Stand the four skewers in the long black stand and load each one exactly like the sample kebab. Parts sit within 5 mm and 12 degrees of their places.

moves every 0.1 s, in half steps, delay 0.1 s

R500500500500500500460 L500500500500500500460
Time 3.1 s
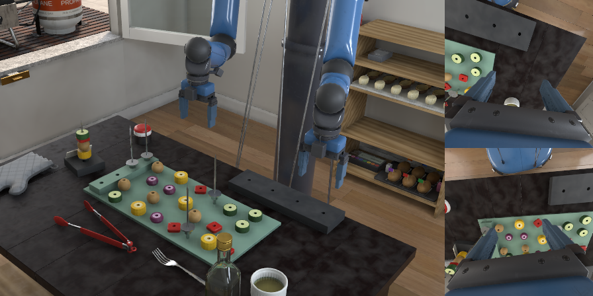C529 R484698654500600500583500444094e502663728 L567698572500600500583500444094e586655648

R491496505497500508460 L488498508493500504460
R476492510492500520460 L472492519480500510460
R459486521490500528460 L450486535474500516500
R446480530489500531469 L432480551472500516464
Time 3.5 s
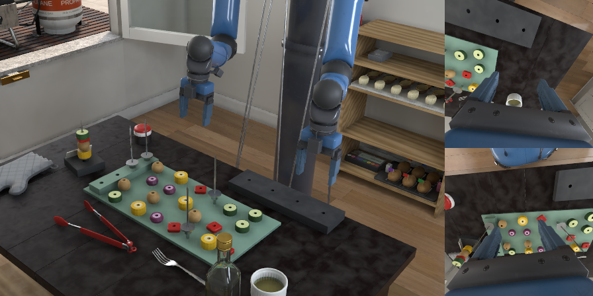C529 R480697655490599496583506444070e503664731 L563698574495599491583499444074e587657653

R436478533489500531500 L421476561472500515500
R436478533489500531500 L419476562472500516500
R436478533489500531500 L420478559472500516500
R437478530489500531500 L420480559472500516500
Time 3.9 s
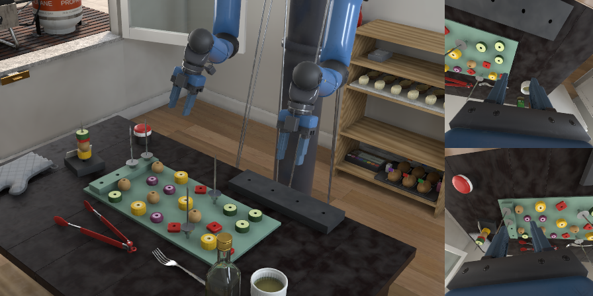C529 R467693663468594488580520443046e505665740 L546692587484594470583497445046e588663671

R440478531491500522500 L421478561480500513500
R443478534 L425478564
R444478536499500503500 L424480566
R443480534 L421482565
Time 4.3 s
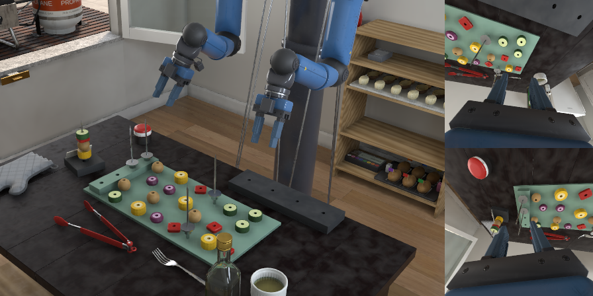C529 R453688670456588483577527442046e507666748 L529688601478588458584496446046e590665682

R443482534 L423482564
R443480534 L424480566
R446478535 L425480568
R445478537 L425480568
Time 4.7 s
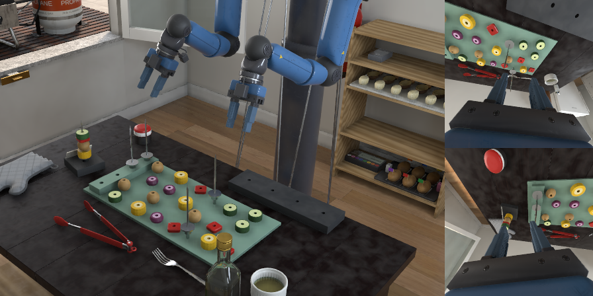C529 R441683677456588483577527442046e506666748 L512683616478588458584496446046e585665682

R444480536 L424480566
R443480534 L424480566
R443480534 L424480566
R446480535 L424480566
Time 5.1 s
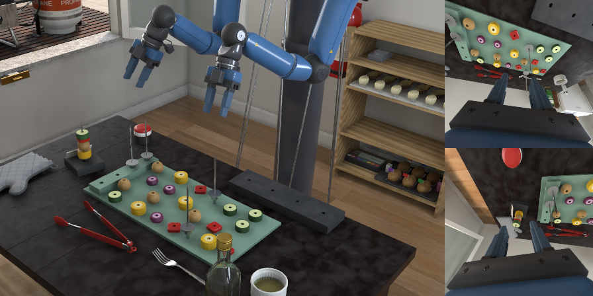C529 R428679685456588483577527442046e503666746 L495679630478588458584496446046e576663682

R449480533 L430482561
R457484529 L442484553500502500500
R471488517509482504500 L460488536495524489500
R488494508525452510500 L483494515486560473500
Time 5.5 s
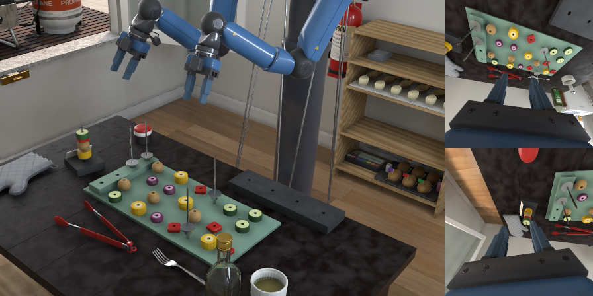C529 R418675692456588483578527444046e498665743 L480675643478588458582494443046e564659683

R500498500534432514500 L498500501481582463500
R504500498537426515500 L503500496477588460500
R502500499537426515500 L502500499477590460500
R500500500537428515500 L500500500476590458500
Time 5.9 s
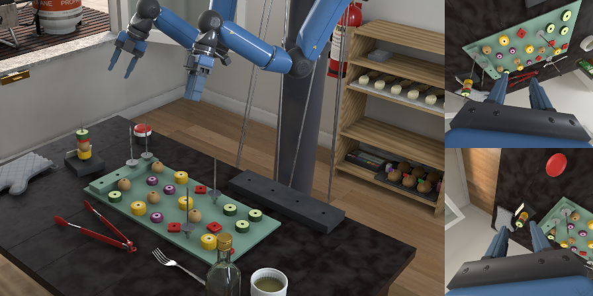C529 R417675692456588483590544497046e497665743 L479675644477588459531466411046e563659683

R498500501536428513500 L500498500476588458500
R500500500536426513500 L500498500477588460500
R500498500537426515500 L500500500479588459500
R500498500537426515500 L502500499476588458500
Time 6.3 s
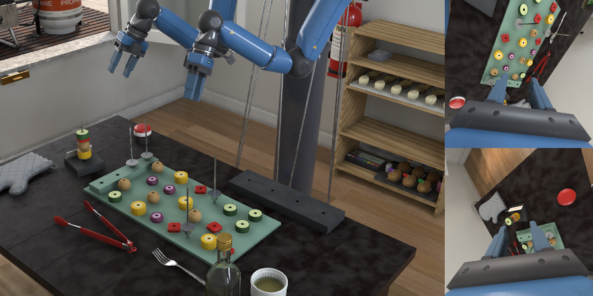C529 R417675692456588483570545555046e497665743 L479675644477588459458453422046e563659683

R500498500536428513500 L502498499476588458500
R500500500536428513500 L501500502476588458500
R500500500537426515500 L498500501477590460500
R501500502537426515500 L500500500479590459500
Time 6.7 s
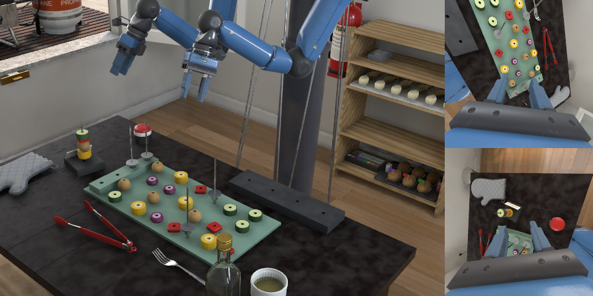C529 R417675692456588483523529593046e497665743 L479675644478588459409466477046e563659683

R501500502534426514500 L502498499476588458500
R500500500534428514500 L500500500476588458500
R502498499528446510500 L500500500484566470500
R502498499513476504500 L500498500494530488500
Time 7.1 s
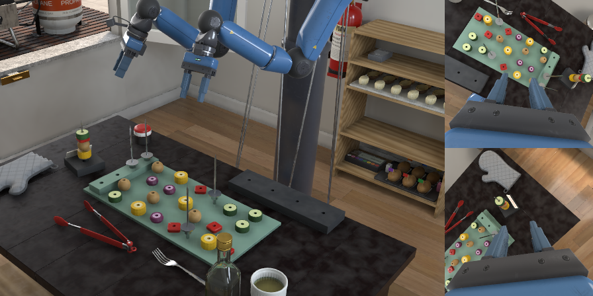C529 R417675692456588483474506596046e497665743 L479675644478588459407494536046e563659683

hold
hold
B500501500
B503508498
B508520494
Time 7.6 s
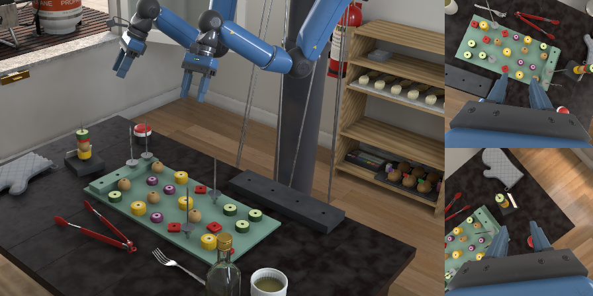C529 R417675692456588483464500593046e497665743 L479675644477588459413500549046e563659683

B513534490
R506498490 B517545488
L509502488 B520552486
B522556485
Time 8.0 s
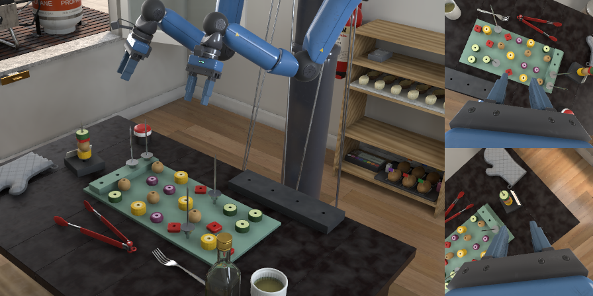C529 R423675685456588484467500594046e505665733 L484675635476588459414500551046e569659672

L501500497500500500500 B522555484
B520551485
B517543487
B513534490
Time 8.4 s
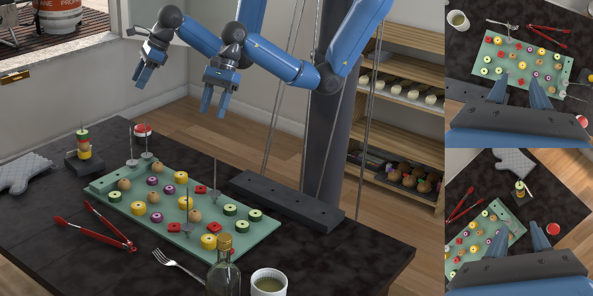C529 R436675670455588487471499596046e520665714 L495675618474588461416500554046e581659650

B509522493
B503509497
hold
hold
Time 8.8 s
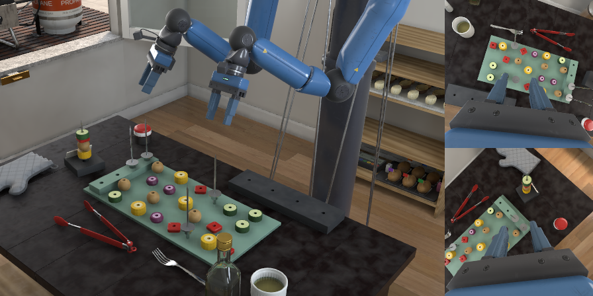C529 R442675662455588488473499596046e526665706 L499675607473588462418499557046e586659640

hold
hold
hold
hold
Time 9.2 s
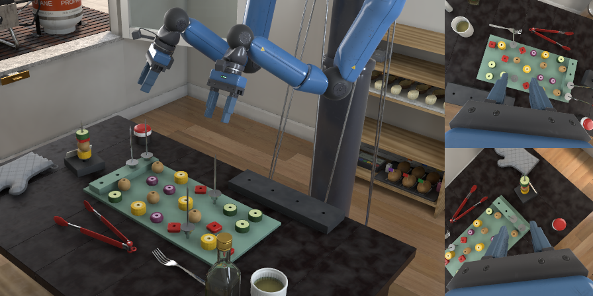C529 R441675664455588487473500596046e526665707 L498675610474588461417500556046e585659641

L502500499
hold
hold
hold
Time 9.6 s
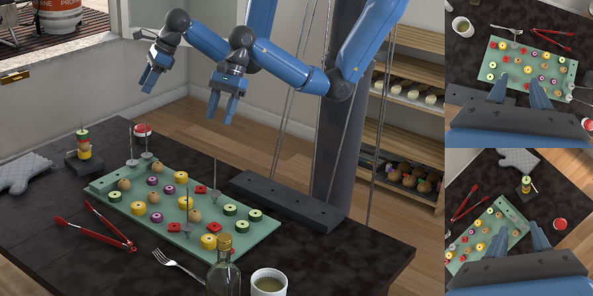C529 R442675663455588488473500596046e526665706 L499675609473588461417500556046e586659640

R500508500e500508500 L502508499e500508500
R501524497e500524500 L501524497e500524500
R502540499e501538502 L501540497e500538500
R500548500e504542502 L500548500e503544501
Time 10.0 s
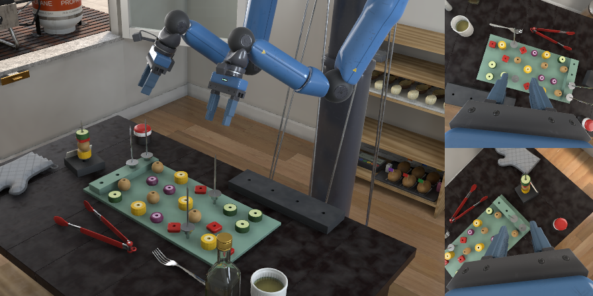C529 R441678663455588488473500596046e526667706 L499678609473588461417500556046e586661641

R500548500e504542502 L501550502e504542500
R501544502e503540501 L501544502e503540501
R501532502e496540498 L500530500e497538499
Re492528495 L500514500e493526500
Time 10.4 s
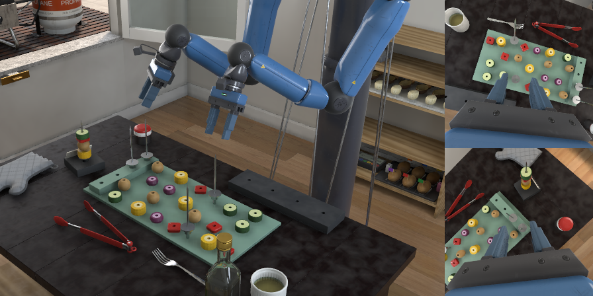C529 R442688663455588488473500596046e527676707 L499688609474588461417500556046e586670641

hold
L500498500
hold
hold
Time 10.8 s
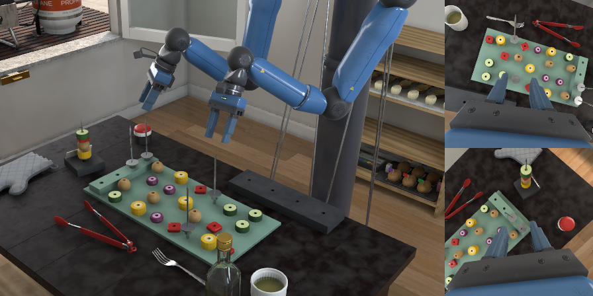C529 R441690663455588488473500596046e526680706 L499690609473588461417500556046e585674640

R502522499 L500520500
R502542499 L500542500
R503558501 L501560502
R504566502 L501568502
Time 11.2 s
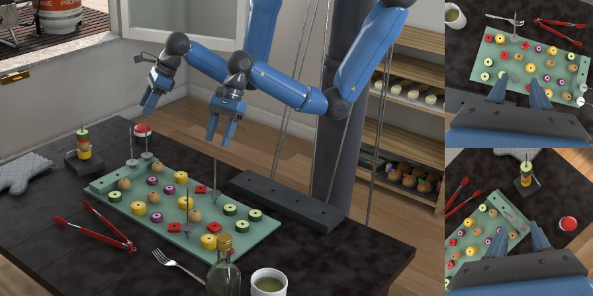C529 R442694663455588488473500596046e528680707 L499695609474588461417500556046e587674641

R506566501 L501566502
R503560501 L501560502
R503544501 L500544500
R503528501 L500530500
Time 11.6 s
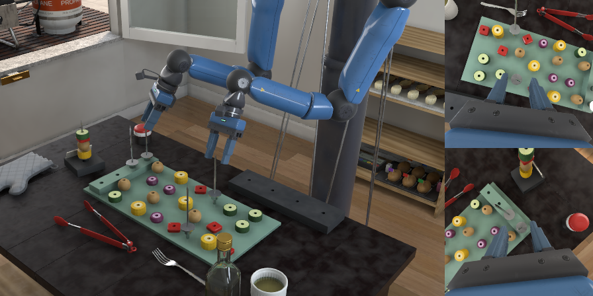C529 R442709663455588488473500596046e533681711 L499709609474588461417500556046e591676641

R502514499 L500514500
R500504500 L501504502500502500500
hold
hold
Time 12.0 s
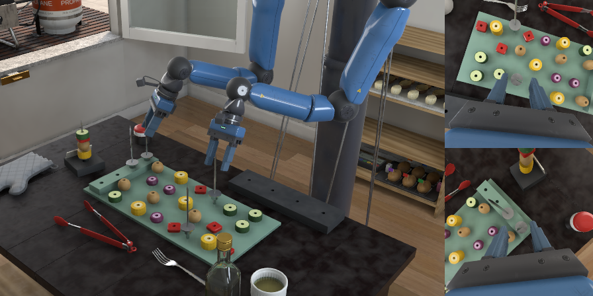C529 R443713663455588488473500596046e535681712 L499713609473588461418500557046e592676641

L500498500
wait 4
R502498499
hold
hold
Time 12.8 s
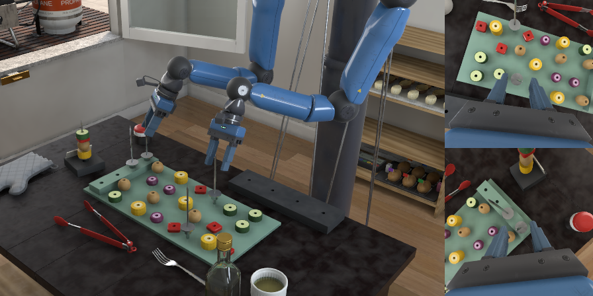C529 R443712663455588488473500596046e534681712 L499713609473588461418500557046e592676641

R500500500
hold
R500508500 L500506500
R498520501 L500520500
R498536501500500500468 L500536500500500500468
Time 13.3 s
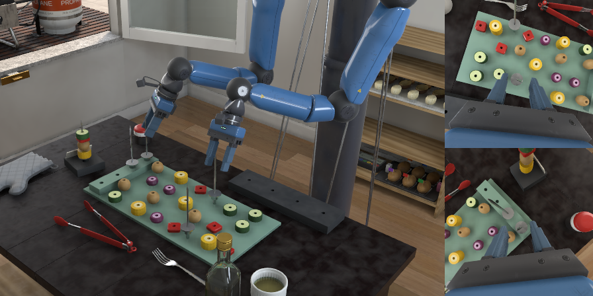C529 R443714663455588488473500596046e535681712 L499714609473588461418500557046e592676641

R500548500 L500548500
R502548499 L500548500
R500534500 L500534500
R501520502 L500518500
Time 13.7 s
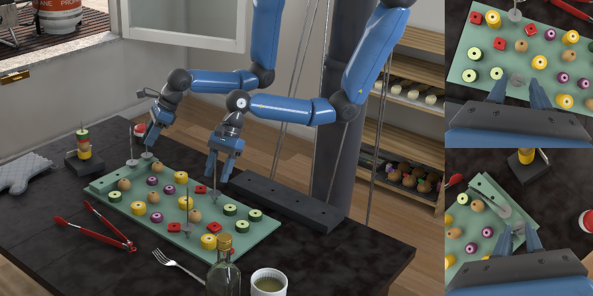C529 R442723663455588488473500596021e536681712 L499724609473588461418500557039e593677642

L500508500
hold
hold
R500500500500500500486 L500498500500500500486
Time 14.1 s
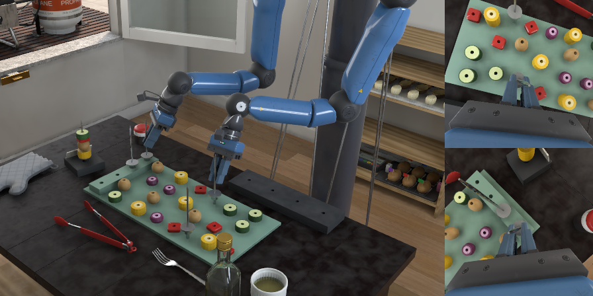C529 R443725663455588488473500596014e536681713 L499725609473588461418500557014e594677642

hold
hold
hold
hold
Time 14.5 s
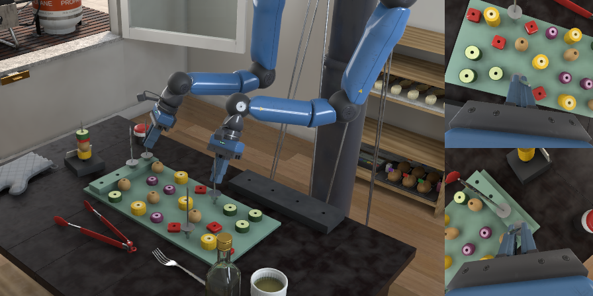C529 R442725663455588488473500596008e536681713 L499725609473588461418500557004e594677642

hold
hold
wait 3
L502498499
hold
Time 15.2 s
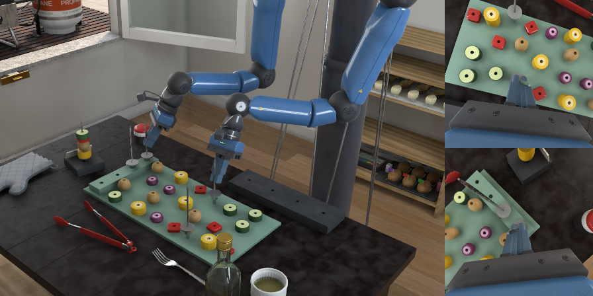C529 R442725663455588488473500596004e536681713 L498725609473588461418500557004e594677642

hold
hold
R500468500 L501476502
R505440497 L504452500
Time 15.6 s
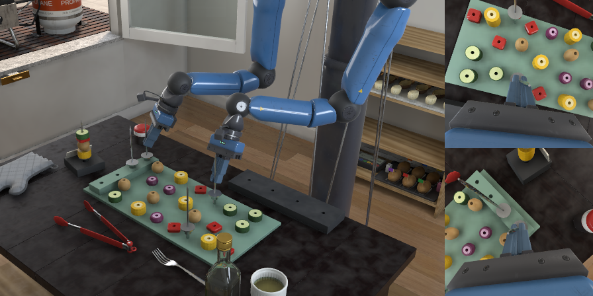C529 R443725663455589488473500596004e536681713 L499725609473588461418500557004e594677642

R537440483500490500500 L521442496
R573454470500478500500 L545448492500498500500
R595472463500472500500 L566464488
R602488458500472500500 L578482485
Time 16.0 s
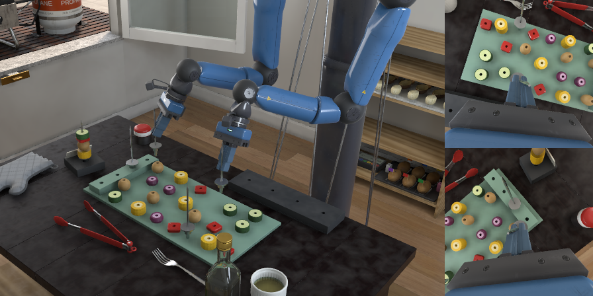C529 R453713659456588483463500593004e539681715 L505713608473588462418500557004e597678642

R605498456500470500500 L585494484500498500500
R605500456499470498500 L585498484
R603502457499470498500 L584500482499498498500
R603502457499470498500 L584500482
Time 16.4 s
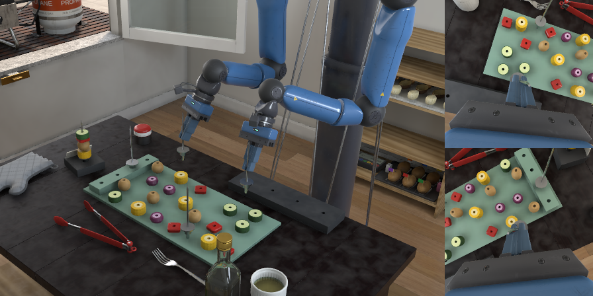C529 R473712650460588475446499584004e546680724 L522712605473588462417499556004e613681643

R603500457499470498500 L585500484500498500500
R605500456499470498500 L585500484500498500500
R606500458500470500500 L585500484
R606502458500470500500 L585500484499498498500
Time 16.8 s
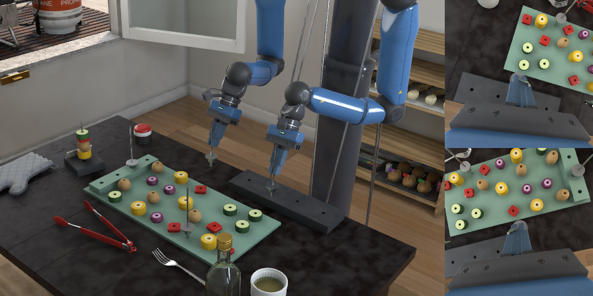C529 R498712640468588466427499568004e545678732 L542712601474588461416500555004e629680648

R606502458499470498500 L583500485
R605500456499470498500 L585500484500498500500
R605502456499470498500 L584502482
R606504458499470498500 L582506483498498501500
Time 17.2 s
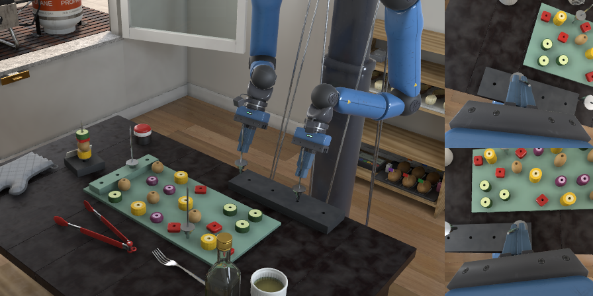C529 R521712631476588460414499550004e538679733 L561712597475589461416500554004e643677657

R598510461499472498500 L577512486
R587518465499476498500 L566518488499498498500
R559526477501484497500 L542522492
R527528487502490499500 L519524497
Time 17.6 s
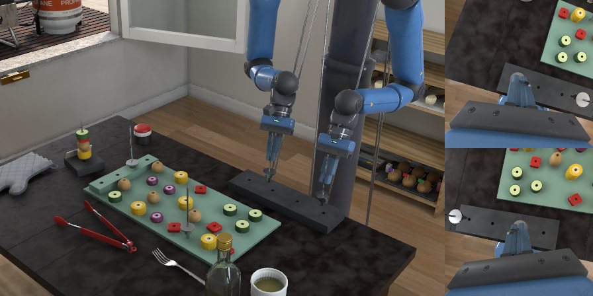C529 R541715623484588456406500533004e534680727 L577716594475588460415500553004e649672671

R508518495500496500500 L504514500
L500504500
hold
hold
hold
